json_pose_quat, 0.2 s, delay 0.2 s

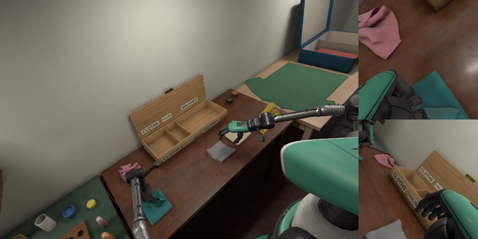R 518 -200 944, 32 22 -92, 75 54 38, 60, tips 15 10 124, 21 84 125, 4 84 125, -13 85 122, -27 87 109. L 590 272 836, -51 0 -86, -86 0 51, 0, tips 14 -37 125, 18 -51 126, 5 -48 126, -12 -47 122, -27 -49 109. Base. Camera 97 329 1692, 65 -40 -65, -62 -77 -15
{"right": {"position": [0.518, -0.200, 0.944], "rotation": [0.093, 0.450, 0.872, 0.172], "gripper": 0.060, "thumb": [0.015, 0.010, 0.124], "index": [0.021, 0.084, 0.125], "middle": [0.004, 0.084, 0.125], "ring": [-0.013, 0.085, 0.122], "little": [-0.027, 0.087, 0.109]}, "left": {"position": [0.590, 0.272, 0.836], "rotation": [0.187, 0.684, -0.681, -0.184], "gripper": 0.000, "thumb": [0.014, -0.037, 0.125], "index": [0.018, -0.051, 0.126], "middle": [0.005, -0.048, 0.126], "ring": [-0.012, -0.047, 0.122], "little": [-0.027, -0.049, 0.109]}, "base": [0.000, 0.000, 0.000]}

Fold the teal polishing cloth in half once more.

{"right": {"thumb": [0.015, 0.009, 0.124], "index": [0.021, 0.085, 0.125], "middle": [0.004, 0.085, 0.125]}, "left": {"position": [0.599, 0.271, 0.829], "rotation": [0.201, 0.680, -0.677, -0.197], "thumb": [0.017, -0.062, 0.115], "index": [0.020, -0.036, 0.119], "middle": [0.005, -0.041, 0.121], "little": [-0.028, -0.050, 0.109]}}
